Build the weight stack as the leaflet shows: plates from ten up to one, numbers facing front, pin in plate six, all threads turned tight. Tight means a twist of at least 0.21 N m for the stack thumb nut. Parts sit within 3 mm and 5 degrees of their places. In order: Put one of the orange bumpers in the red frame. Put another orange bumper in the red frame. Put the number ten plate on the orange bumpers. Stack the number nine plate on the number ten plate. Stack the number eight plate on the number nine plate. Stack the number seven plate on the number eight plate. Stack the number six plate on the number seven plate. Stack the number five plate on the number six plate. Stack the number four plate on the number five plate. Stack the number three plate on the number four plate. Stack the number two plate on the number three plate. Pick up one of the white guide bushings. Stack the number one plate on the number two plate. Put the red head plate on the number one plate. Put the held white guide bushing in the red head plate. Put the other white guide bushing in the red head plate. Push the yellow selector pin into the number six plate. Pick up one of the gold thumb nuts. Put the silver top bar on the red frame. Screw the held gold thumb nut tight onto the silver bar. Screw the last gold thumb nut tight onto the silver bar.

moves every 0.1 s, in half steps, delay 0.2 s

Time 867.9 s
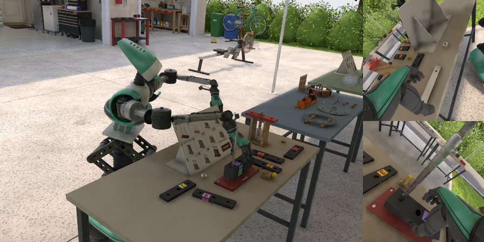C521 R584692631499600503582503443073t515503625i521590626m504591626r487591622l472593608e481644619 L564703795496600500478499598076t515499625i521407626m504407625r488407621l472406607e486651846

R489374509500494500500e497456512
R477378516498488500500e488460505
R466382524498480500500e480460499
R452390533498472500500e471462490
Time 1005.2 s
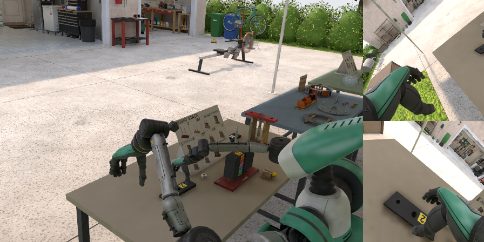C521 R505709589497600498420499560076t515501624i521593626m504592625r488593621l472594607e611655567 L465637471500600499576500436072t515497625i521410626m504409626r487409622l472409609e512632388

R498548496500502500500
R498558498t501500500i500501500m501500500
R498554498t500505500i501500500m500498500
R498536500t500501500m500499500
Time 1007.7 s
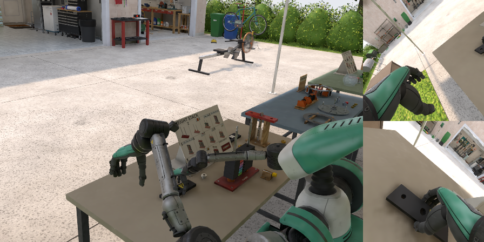C521 R504723589497600498420499561052t515512625i521580625m504579625r488577622l472575609e610661566 L465637471500600499576499436072t515497625i521410626m504409626r487409622l472409609e512632388

Rt503539489i500477495m501486497l500497500
Rt502538489
hold
Rr501494499
R500498500
R500494500
R500488500
R500484500
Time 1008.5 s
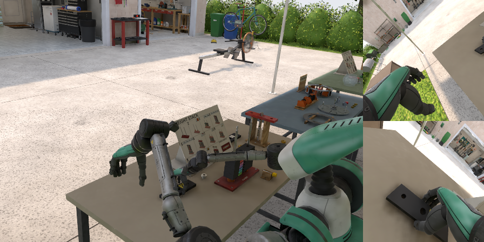C521 R504723589497600498420499561050t516514625i522579625m504578625r488577621l472574609e610661566 L465637471500600499576499436072t515497625i521410626m504409626r487409622l472409609e512632388

R500478498
R500474498e500482502
R500472498
R500476498
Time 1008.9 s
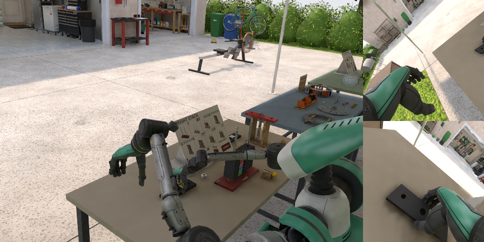C521 R504721589497600498421499561050t516514625i522579625m504578626r488577621l472574609e610660566 L465637471500600499576499436072t515497625i521410626m504409626r487409622l472409609e512632388

R500476498
R500478500500500500500
R502484498
hold
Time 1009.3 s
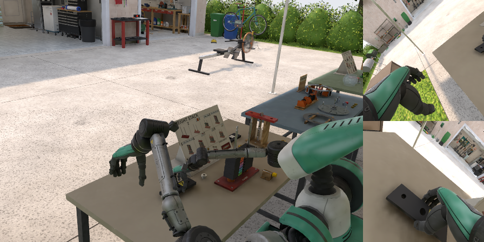C521 R504718589497600498421499561050t516514625i522579625m504578626r488577621l472574609e610658566 L465637471500600499576499436072t515497625i521410626m504409626r487409622l472409609e512631388

hold
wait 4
R502488496
Rt501539489
hold
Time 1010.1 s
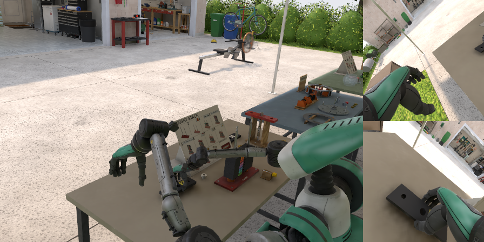C521 R504718589497600498421499561050t516514625i522579625m504578626r488577621l472574609e610658566 L465637471500600499576499436072t515497625i521410626m504409626r487409622l472409609e512631388

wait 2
Lt500501500i500498500r500501500
Lt500506500i501492500m501495500r500516497l501506502
Lt500511500i502487500m501490500r501540481l504532499
Lt500513499i503487499m502486500r503548456l507552478
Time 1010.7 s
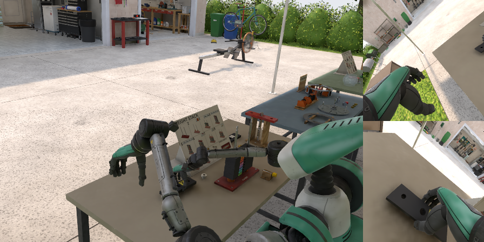C521 R504718589497600498421499561050t516514625i522579625m504578626r488577621l472574609e610658566 L465637471500600499576499436073t515497625i521410626m504409626r487409622l472409609e512631388

Lt500510498m502489499r503532451l506545454
Lr502512468l502520454
Ll500502474
Lm500499500r500500498l500498493
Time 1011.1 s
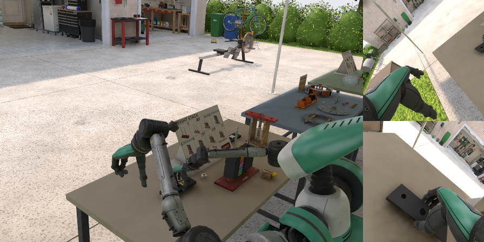C521 R504718589497600498421499561050t516514625i522579625m504578626r488577621l472574609e610658566 L465637471500600499576499436096t515510624i524395625m506396626r490459582l479460589e512631388

Lr500500495l500499496
Lr500500498l501500498
R504484500 L508504501502502500500t500494501i500506500m500507500r500500497l500499498
R510474505500502500500 L520514507502506498500t500489501i500511500m500512500
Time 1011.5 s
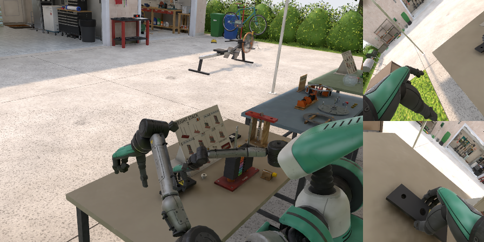C521 R504718589497600498421499561050t516514625i522579625m504578626r488577621l472574609e610658566 L465637471500600499576499436096t515513623i524396625m507393625r490460570l479462562e512632388

R515460511500506500500 L537532519504512496500t500487501i500512500m500512500
R521454516500508500500 L556550532507518492500t500488501i500511500m500512500r500500499
R525450518500508500500 L571568543509524491500i500513500m500512500
R527452518500508500500t500539488 L579578550511530489500i500513500m500512500
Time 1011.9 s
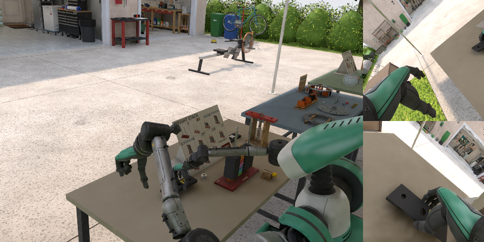C521 R506715590498600497422500562050t516514625i522579625m504578626r488577621l472574609e612657567 L468641473502600501574499433084t515504624i524406625m506404625r490460567l478461560e512633387

R527452518500508500500 L584582554511532487500t500497498i500505500m500511500
R527452520500508500500 L586584554511532485500t500492499i500504500m500505500e498522496
R527452520500508500500 L588586556511530485500t500490500m500504500e498514500
R529454520500508500500 L586586556509530485500t500497500i500504500m500503500e491514509
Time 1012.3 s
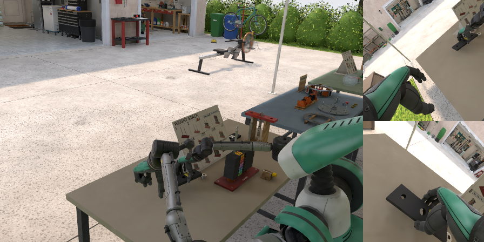C521 R511706594497600498426500567050t515514625i522579625m504578626r488577622l472574609e617653570 L486658485511599507557499418060t515494625i524419625m506419625r490460566l478461560e511640384

R529454520502508500500 L586586556509532485500t501486499i499509499m500509498r500500498l501500498
R527454520500508500500 L586586556507532484500t500497500i499500500m500501500r500499500l501500500
R527454520500510500500 L586586556507532484500t500491499i500502500m500502500r500500499l500500499
R529452520500510500500 L586586558505532484500t499503500i501495500m500495501r500500501l500500501
